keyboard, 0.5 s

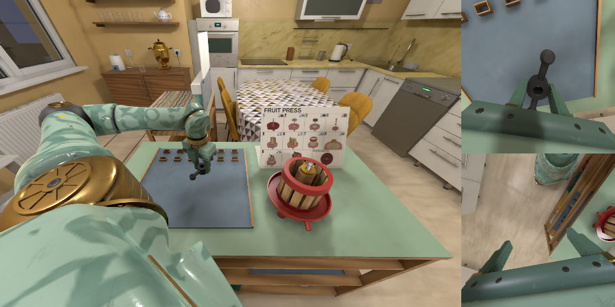R 413 185 -91, 0 100 0, -65 0 76, 110. L -109 423 419, -1 100 0, 89 1 -46, 40. Base. Head 50 40. Camera 564, 0 64 77, 100 0 0

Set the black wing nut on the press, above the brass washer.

L> d116 r39 s10 e15 x10
